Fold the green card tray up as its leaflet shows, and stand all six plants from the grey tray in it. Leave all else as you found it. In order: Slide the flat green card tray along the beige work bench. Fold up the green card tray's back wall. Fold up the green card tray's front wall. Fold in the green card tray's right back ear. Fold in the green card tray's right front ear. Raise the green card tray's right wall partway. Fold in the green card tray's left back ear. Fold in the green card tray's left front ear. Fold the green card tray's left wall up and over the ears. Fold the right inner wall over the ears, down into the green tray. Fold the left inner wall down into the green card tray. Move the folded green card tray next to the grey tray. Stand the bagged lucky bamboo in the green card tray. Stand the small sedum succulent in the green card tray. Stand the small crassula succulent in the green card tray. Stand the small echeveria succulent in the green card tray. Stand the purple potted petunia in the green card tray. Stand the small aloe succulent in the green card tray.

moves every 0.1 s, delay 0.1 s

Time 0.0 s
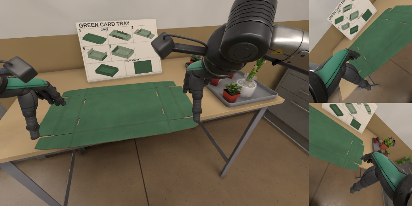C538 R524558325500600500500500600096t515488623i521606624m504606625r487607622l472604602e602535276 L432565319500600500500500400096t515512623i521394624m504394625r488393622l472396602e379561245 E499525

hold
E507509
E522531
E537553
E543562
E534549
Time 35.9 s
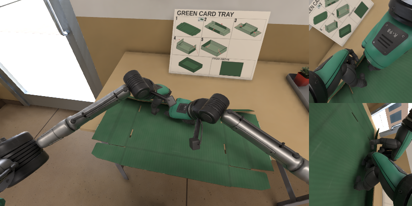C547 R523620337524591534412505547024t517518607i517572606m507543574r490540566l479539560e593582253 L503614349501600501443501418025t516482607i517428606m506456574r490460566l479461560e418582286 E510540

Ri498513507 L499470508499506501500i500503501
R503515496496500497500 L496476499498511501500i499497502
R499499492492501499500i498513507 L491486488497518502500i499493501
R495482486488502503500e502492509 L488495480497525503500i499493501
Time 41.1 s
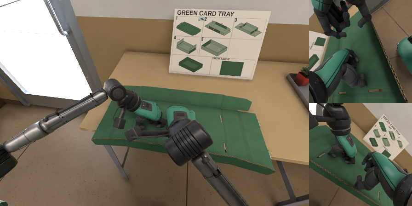C547 R512599314502599516509483598024t515520605i516576608m507543574r490540566l479539560e564603236 L492622328496600501400496494025t517481606i517427605m506456574r490460566l479461560e404577281 E510540

R549492523492490498500t501496502i499503501e529489512
R556497528491488499500t500496504i499504504
R556499529491488499500i499503504
R556499529491488498500t500495507i500504507 Li497486507
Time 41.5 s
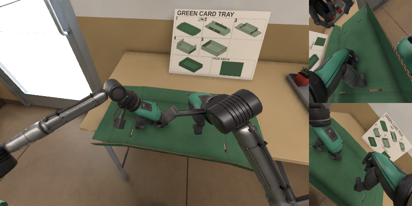C547 R531594320502600506496494600032t516515608i515580609m507543574r490540566l479539560e574599241 L492622328496600501400496494025t516481606i517427605m506456574r490460566l479461560e404577280 E510540

R556499529491488498500t500497504i500502504
R556499529491488498500t500495508i500505508
R556499529492489498500t500498503i500502503
R556499529492489498500t500495507i500505508
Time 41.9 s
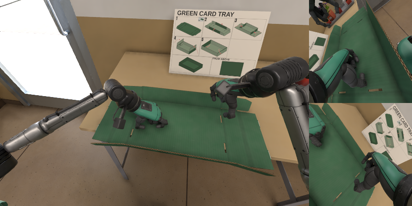C547 R555593331505600494478507597039t515510615i515584616m507543574r490540566l479539560e584592248 L492622328496600501400496494025t516481606i517427605m506456574r490460566l479461560e404577280 E510540

R556500529491488499500t500497504i500502503
R556500529491488498500t499494506i500502505 Lt501500500
R552503527492489498500t500499503i500501502
R539513520495492498500t501497502i500504502 Lt501500501
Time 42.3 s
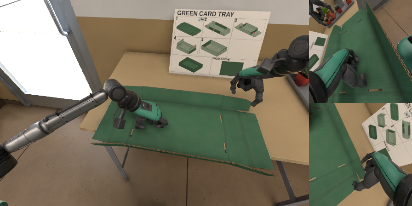C547 R579593342509598482462520590047t515504622i515589623m507543574r490540566l479539560e592580258 L492622328496600501400496494025t516481606i517427605m506456574r490460566l479461560e404577280 E510540

R524522513497495499500t502497501
R511518507t501497500 Lt500501501
Rt499498500 Li497486507
hold
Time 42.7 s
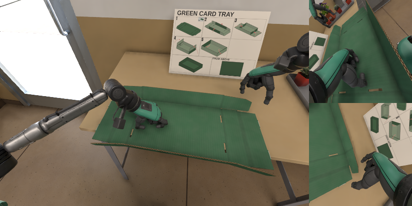C547 R591598347512597477454526585052t516501625i515593625m507543574r490540566l479539560e593575262 L492622328496600501400496494025t516481606i517427605m506456574r490460566l479461560e404577280 E510540

Rt499500500
R500502502
Li497485507
R500502503
R500503504
